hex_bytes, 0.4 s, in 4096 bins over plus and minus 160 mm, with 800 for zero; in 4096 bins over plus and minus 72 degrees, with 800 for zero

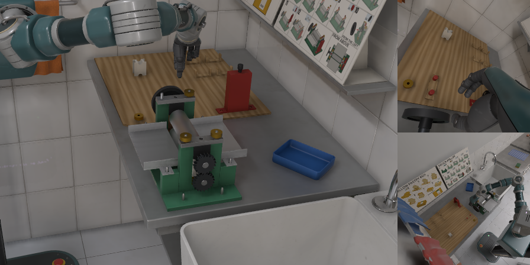R -18 680 1502, -2 100 0, -2 0 100, 38, tips 15 20 124, 24 73 125, 6 74 125, -10 40 66, -22 40 59. Base. Camera 1739, 3 51 86, 100 -6 0

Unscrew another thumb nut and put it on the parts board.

7517657E7800800AF29A4800800800800800800800800800800800800800800800800800800
